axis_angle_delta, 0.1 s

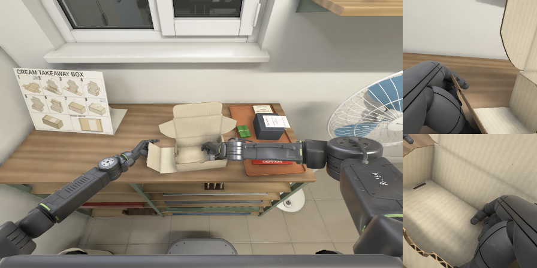R 488 -18 783, -11 36 -93, 95 30 0, 45, tips 14 0 104, 13 81 105, 5 36 62, -8 34 55, -18 33 50. L 513 200 804, 21 -79 -58, -97 -10 -22, 54, tips 8 6 104, 12 -84 105, 5 -37 63, -8 -34 55, -18 -33 50. Base. Head 0 52. Camera 125 1 1405, 62 0 -78, 0 -100 0

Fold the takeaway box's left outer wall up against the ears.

right position: -0.1 0.0 -0.9; rotation: -0.56 0.41 -0.72 0.3; gripper: 3.0; thumb: -0.3 0.7 0.0; index: -0.1 -0.4 0.1; middle: 0.0 0.0 0.0; ring: 0.0 -0.1 -0.1; little: 0.0 0.0 0.0
left position: 0.2 -1.6 0.7; rotation: -0.37 0.83 -0.41 12.2; gripper: 3.6; thumb: 0.5 -1.5 0.3; index: 0.1 1.4 0.3; middle: 0.0 0.0 -0.3; ring: 0.0 0.0 -0.2; little: 0.1 0.0 -0.1
base: 0.0 0.0 0.0
